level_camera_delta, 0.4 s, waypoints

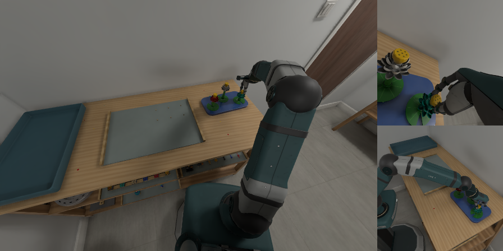R 353 513 673, 0 100 0, 27 0 96, 2, tips 5 35 125, 27 60 125, 7 45 69. Camera 615, 0 80 61, 100 0 0

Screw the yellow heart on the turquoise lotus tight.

R500500500500499500510t504492500i497508500m500500499
